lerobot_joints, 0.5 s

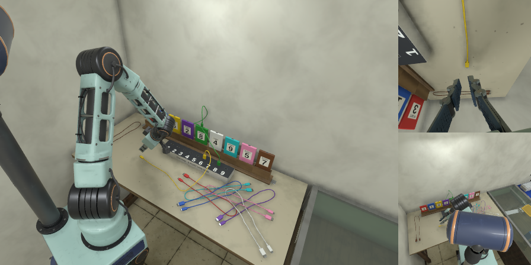R joints -48 33 -30 127 86 51 20, 378 310 91, -2 62 -79, -95 -26 -17, 20. Torso joints 346. Base. Camera -59 -457 865, 57 53 -62, 70 -72 3
{"j1.pos": -47.6, "j2.pos": 33.4, "j3.pos": -30.4, "j4.pos": 126.5, "j5.pos": 86.3, "j6.pos": 51.4, "j7.pos": 20.1, "grip.pos": 15, "t1.pos": 346.1, "forward.pos": 0.0, "left.pos": 0.0, "turn_left.pos": 0.0}

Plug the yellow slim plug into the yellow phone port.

{"j1.pos": -40.2, "j2.pos": 38.8, "j3.pos": -27.5, "j4.pos": 128.6, "j5.pos": 94.0, "j6.pos": 59.1, "j7.pos": 22.5, "grip.pos": 15, "t1.pos": 346.2, "forward.pos": 0.0, "left.pos": 0.0, "turn_left.pos": 0.0}
